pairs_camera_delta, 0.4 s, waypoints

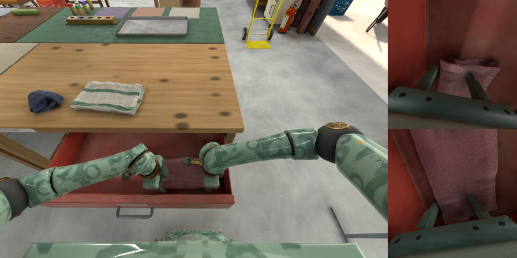R 57 206 611, -2 58 81, 1 -81 58, 69. L -119 208 605, 20 57 79, 1 -81 58, 70. Base. Head 0 54. Camera 1287, 0 -58 -81

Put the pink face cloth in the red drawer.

R: position x=+0 y=-15 z=-16 rotation rx=+0.0 ry=-0.1 rz=-0.2 grip=+1 | L: position x=+0 y=-15 z=-17 rotation rx=-0.1 ry=-0.3 rz=-0.3 grip=+1 | base forward=+0 left=+0 turn_left=+0.0 | head pan=+0.9 tilt=+0.0
